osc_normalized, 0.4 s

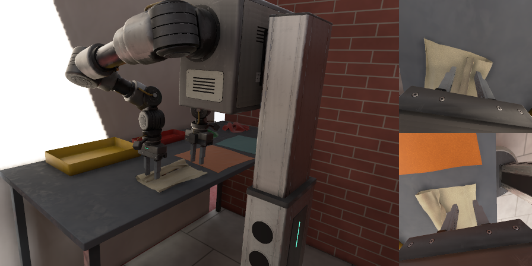R 289 -103 62, 0 6 -100, -100 0 0, 34. L 362 71 30, -1 0 -100, 100 0 -1, 44. Base. Camera -392 718 448, 62 -75 -25, -76 -64 4

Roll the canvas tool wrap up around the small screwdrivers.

[0.000, 0.000, 0.000, 0.000, 0.000, 0.000, 0.38, -0.020, -0.002, 0.000, 0.000, 0.000, 0.000, 0.20, 0.000, 0.000, 0.000]
